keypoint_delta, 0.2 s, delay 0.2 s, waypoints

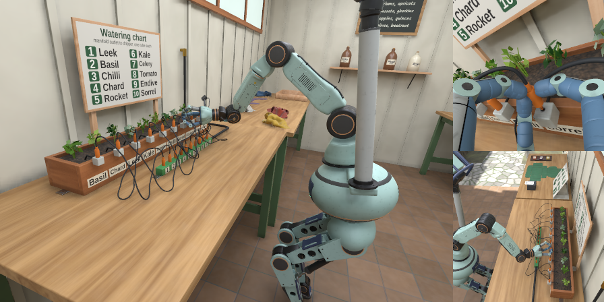R -203 273 1182, -99 8 -8, 3 86 51, 7, tips 0 -10 131, 12 9 134, -10 0 131. Base. Camera 418, 2 35 94, 100 -6 0

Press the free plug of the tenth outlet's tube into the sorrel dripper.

R500516500500506504500493497t500503498i488491491m510500494 B500500500
